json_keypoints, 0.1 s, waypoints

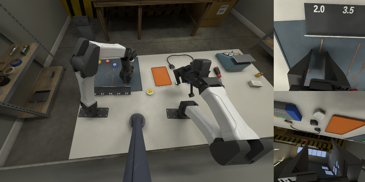R 288 -305 113, 80 4 -60, -30 90 -33, 75. L 308 89 16, -5 -1 -100, 14 99 -1, 44. Camera -96 1 624, 46 1 -89, 2 -100 0
{"right": {"points": [191.9, -310.2, 184.8, 301.8, -347.4, 128.4, 273.5, -262.4, 97.0]}, "left": {"points": [313.9, 90.1, 135.6, 311.9, 120.9, 15.3, 303.3, 57.8, 16.1]}}

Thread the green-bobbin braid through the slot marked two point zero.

{"right": {"points": [191.9, -310.1, 184.8, 301.8, -347.4, 128.4, 273.4, -262.3, 97.0]}, "left": {"points": [313.8, 89.8, 136.0, 309.6, 100.0, 16.1, 306.9, 78.6, 16.3]}}
